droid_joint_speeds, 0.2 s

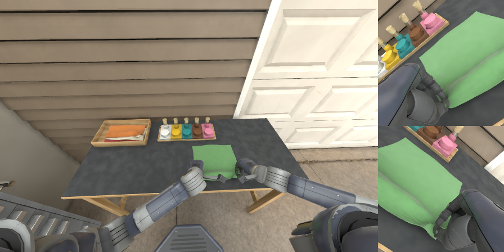R joints 86 77 -132 116 21 -33 65, 379 -266 34, -1 8 -100, 100 10 0, 0, tips 16 41 122, 16 56 125, 7 45 63, -10 43 56, -22 42 51. L joints 2 15 -62 100 -14 -82 56, 382 -68 34, -1 -8 -100, -99 10 1, 0, tips 17 -41 122, 16 -56 124, 7 -45 63, -10 -42 56, -22 -41 51. Torso joints 609. Base. Camera 113 -5 672, 70 -3 -72, -4 -100 0

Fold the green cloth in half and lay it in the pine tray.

[-0.04, 0.05, 0.05, 0.02, 0.07, -0.02, 0.00, 1.00, 0.000, 0.000, 0.000, 0.000, 0.000, 0.000, 0.000, 0.000, 0.000, 0.000, 0.000, 0.000, 0.000, 0.000, 0.000, -0.02, 0.04, 0.02, 0.03, 0.03, -0.05, -0.01, 1.00, 0.000, -0.005, 0.001, 0.000, 0.000, 0.000, 0.000, 0.000, 0.000, 0.000, 0.000, 0.000, 0.000, 0.000, 0.000, 0.000, 0.000, 0.000, 0.00]
